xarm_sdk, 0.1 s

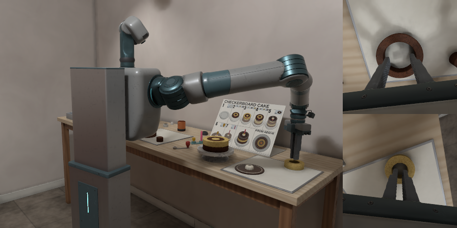R 539 -606 60, 0 0 -100, -64 -76 0, 12. L 604 354 53, 0 0 -100, -19 -98 0, 52. Base. Camera -852 -869 475, 81 57 -17, 57 -82 1
right.set_servo_cartesian([539.4, -606.2, 59.8, -179.9, 0.3, -40.1])
right.set_gripper_position(83)
left.set_servo_cartesian([603.8, 353.9, 53.0, 180.0, -0.2, -10.8])
left.set_gripper_position(348)
base.move(0.0, 0.0, 0.0)

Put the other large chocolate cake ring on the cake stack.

right.set_servo_cartesian([539.6, -606.3, 59.6, -179.9, 0.4, -40.1])
left.set_servo_cartesian([603.3, 353.9, 31.2, 179.9, -0.1, -10.9])
